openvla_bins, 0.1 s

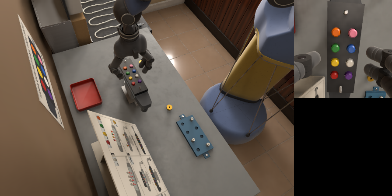R -57 -105 751, -2 49 87, 90 -37 23, 71, tips 0 -47 176, 15 46 177, -15 46 177. Base. Camera 769, 6 -50 -86

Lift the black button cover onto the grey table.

128 130 131 128 128 128 117 128 128 128 128 128 128 128 128 128 128 128 128
